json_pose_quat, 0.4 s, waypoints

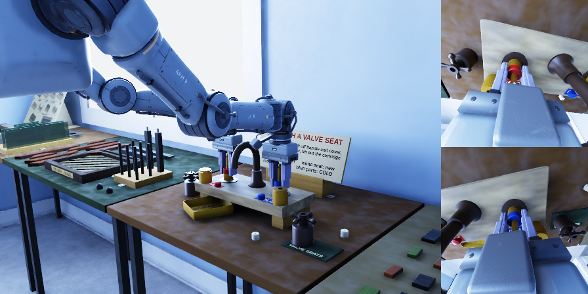R 644 -125 104, 0 0 -100, 0 -100 0, 30. L 645 86 104, 0 0 -100, 0 -100 0, 30. Base. Camera -304 -852 496, 68 70 -23, 71 -70 -4
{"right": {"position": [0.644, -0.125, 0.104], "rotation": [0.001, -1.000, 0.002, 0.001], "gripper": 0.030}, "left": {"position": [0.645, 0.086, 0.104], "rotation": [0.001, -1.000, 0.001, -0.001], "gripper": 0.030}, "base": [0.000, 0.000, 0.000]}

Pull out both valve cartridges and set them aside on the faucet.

{"right": {"position": [0.647, -0.135, 0.128], "rotation": [0.000, -1.000, 0.001, 0.001], "gripper": 0.019}, "left": {"position": [0.647, 0.095, 0.128], "gripper": 0.019}}
